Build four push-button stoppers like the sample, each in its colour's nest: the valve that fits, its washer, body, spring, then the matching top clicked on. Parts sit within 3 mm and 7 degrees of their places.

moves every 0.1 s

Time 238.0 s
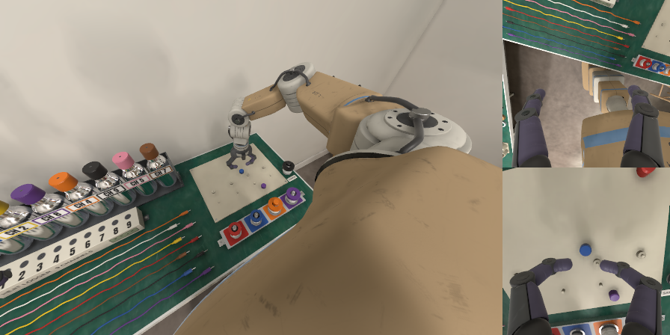C551 R489655377497600509595500532038t500472630i500527630e531551354 L417554240500600500565500576126t500575646i500426647e403484187 E451551

R499522501503495501500
R500512499
R501505498
hold
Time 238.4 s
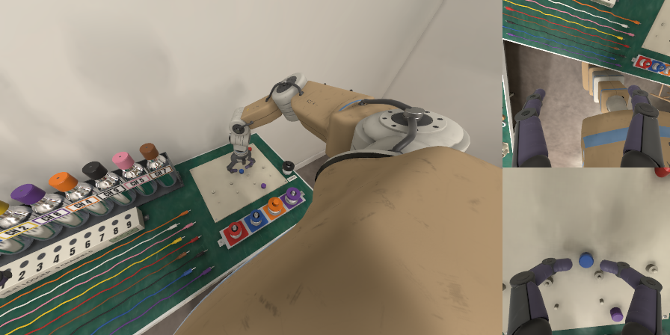C551 R488662377496599511593500536038t500472630i500527630e529556352 L417554240500600500565500576126t500575646i500426647e403484188 E451551

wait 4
R501498499
hold
hold
hold
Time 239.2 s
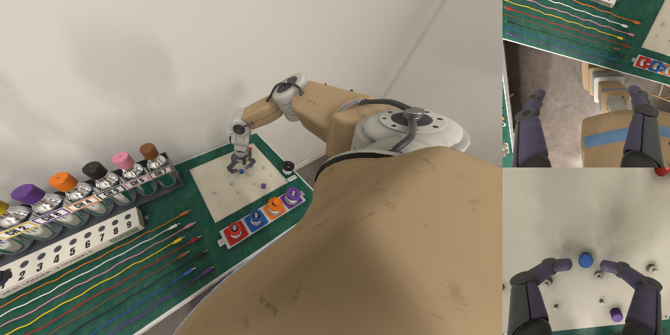C551 R488662377495599512593500536038t500472630i500527630e529556352 L417554240500600500565500576126t500575646i500426647e403484188 E451551

R501505498t500512500i500488500
R501511498
R500509498t500510500i500488500
Rt500506500i500495500
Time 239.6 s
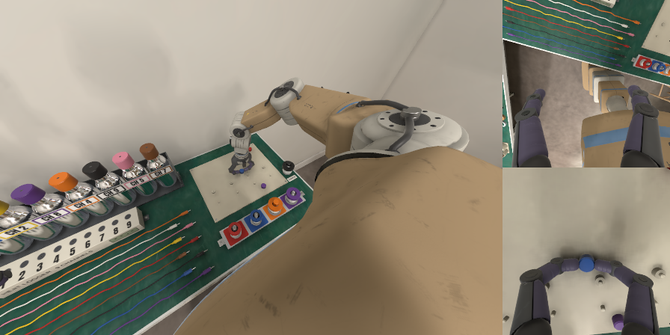C551 R488665377495599512593500536019t500482630i500518631e528558352 L417554240500600500565500576126t500575646i500426647e403484188 E451551

Rt500497499i500494497
Rt500501496i500487492
R501499499t500506494i500482489
R501497499t500508494i500486492
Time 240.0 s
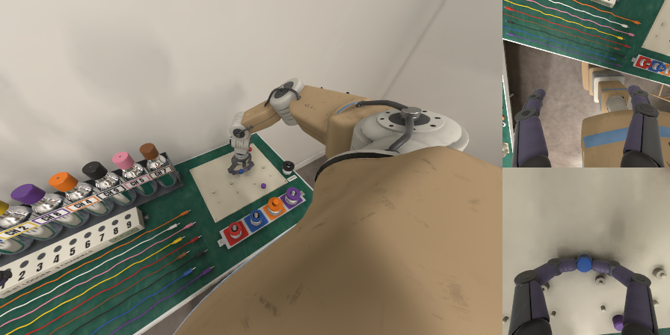C551 R488666377495599512593500536018t500480629i500515629e528558351 L417554240500600500565500576126t500575646i500426647e403484188 E451551

R501492499t500512495i500484493
R500486498
R501477496t500512495i500484492
R502468491i500483491
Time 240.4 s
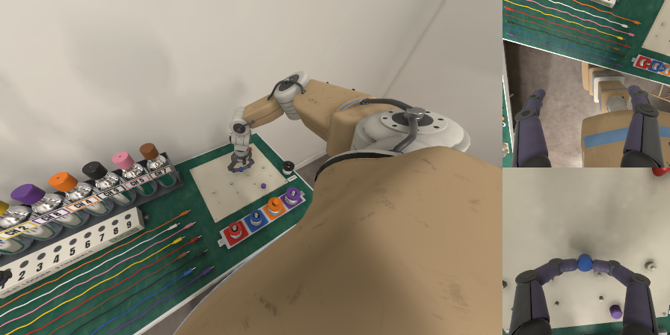C551 R489659376495599512593500536018t500481630i500515630e530555353 L417554240500600500565500576126t500575646i500426647e403484188 E451551

R506463478
R510464465
R513472454e516484504
R514482448e510490502
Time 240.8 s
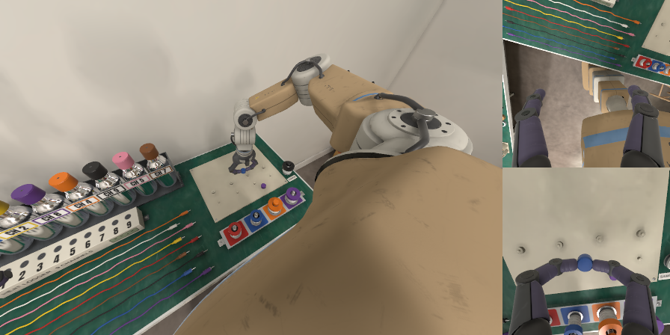C551 R492646361495599512593500536017t500481630i500515630e539546356 L417554240500600500565500576126t500575646i500426647e403485188 E451551

R514491446
R515496445
R515498445
R515499444
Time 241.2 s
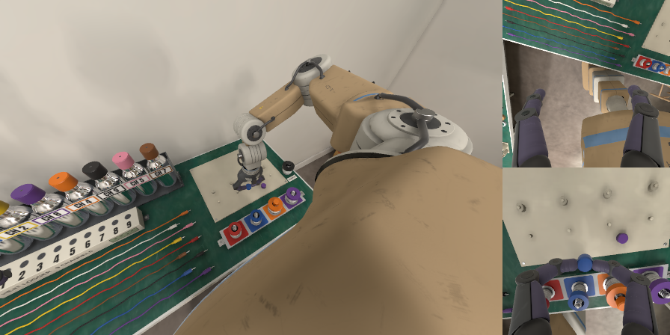C551 R499645338495599512593500536017t500481630i500515630e540546356 L417554240500600500565500576126t500575646i500426647e403484188 E451551

R515499444
R514500447
R511501456
R509502465
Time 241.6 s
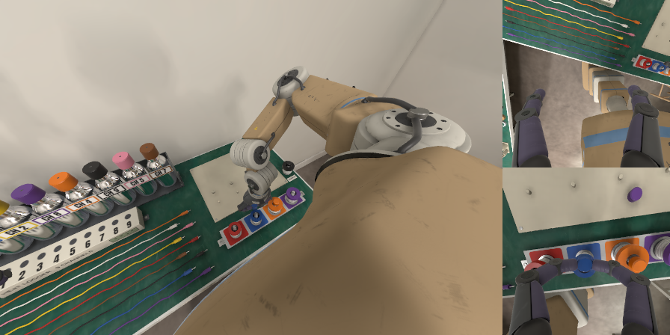C551 R504645319495599512593500536017t500481630i500515630e529552353 L417554241500600500565500576126t500575646i500426647e403484188 E451551

R506504479
R503505490
hold
hold
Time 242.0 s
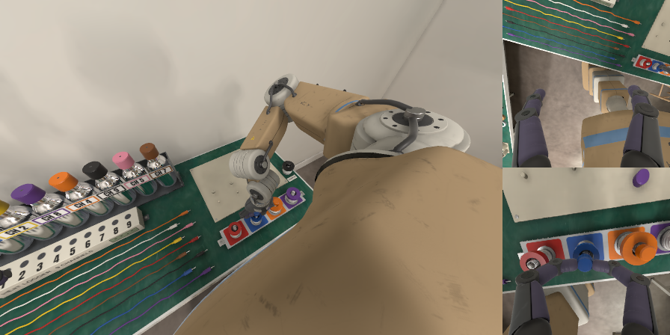C551 R505647315496599512593500536017t500481630i500515631e524556351 L417554241500600500565500576126t500575646i500426647e403484188 E451551

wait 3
R500499499
R500499500
Re500496501
hold
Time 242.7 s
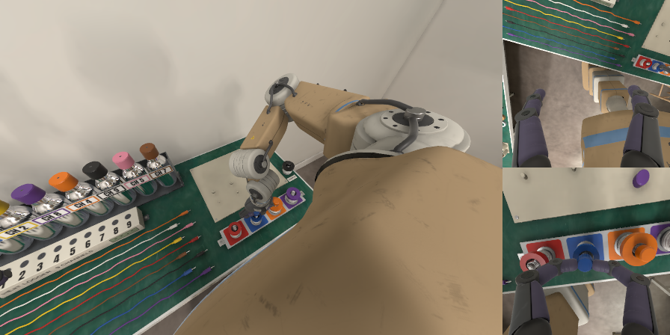C551 R505647315496599512593500536017t500481630i500515631e524555351 L417554241500600500565500576126t500575646i500426647e403484188 E451551

hold
hold
R502500498t500517489i500474481
R503502498t500524483i500466470
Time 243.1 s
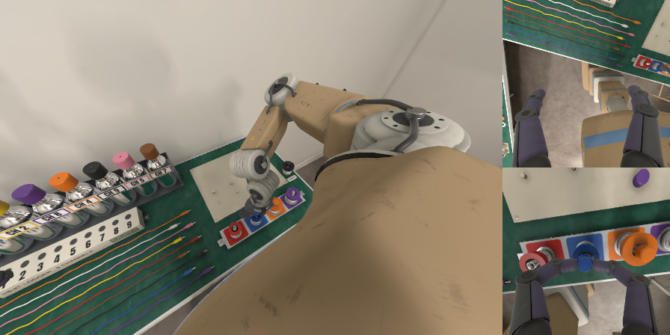C551 R505648315496599512593500536017t500481630i500515630e524555351 L417554241500600500565500576126t500575646i500426647e403485188 E451551

R502503498t500525482i500465469
R501504499t500526481i500464468
R501505499
R501505499i500463467
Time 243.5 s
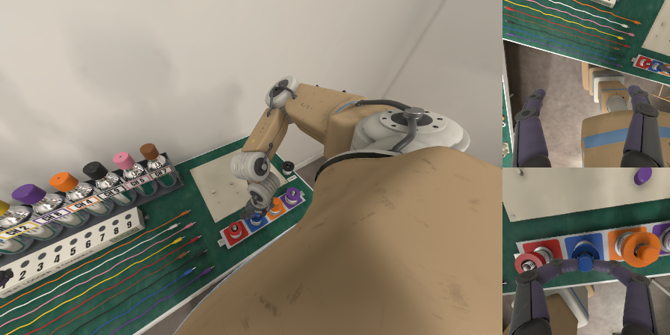C551 R505650315496599512593500536017t500482629i500516630e524557351 L417554241500600500565500576126t500575646i500426647e403485188 E451551

R500507499
R501508499
R501508500
hold
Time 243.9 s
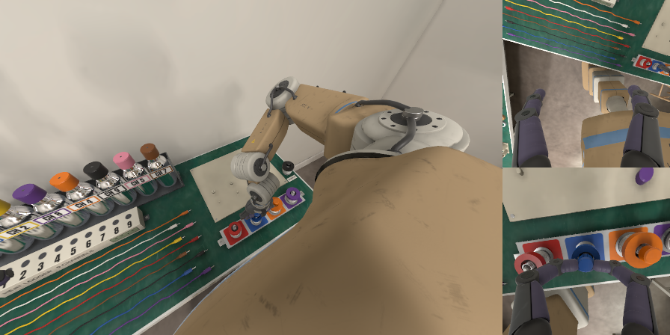C551 R505650315495599512593500536018t500482629i500516630e525557352 L417554241500600500565500576126t500575646i500426647e403485189 E451551

hold
R501501499
R501496499
R501495499
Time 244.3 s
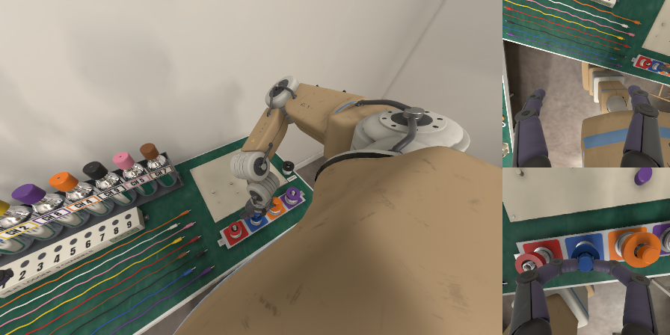C551 R505650315496599512593500536017t500482630i500516631e524557351 L417554241500600500565500576126t500575646i500426647e403485188 E451551

hold
R500498498
Rt500524482i500464469
hold
Rt500518488i500471479
